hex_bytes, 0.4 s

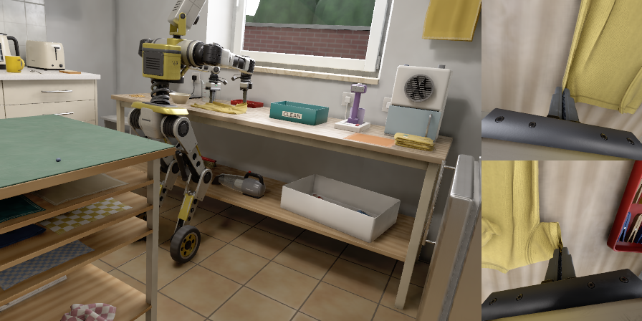R 50 277 2373, 6 99 9, 21 -10 97, 3. L -171 310 2450, -4 100 -5, -53 -6 -85, 3. Base. Camera 1121, 2 28 96, 100 -8 0

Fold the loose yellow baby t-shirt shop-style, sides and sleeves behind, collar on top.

85675D6928288218B7F197F286277888E814803F6A800800800
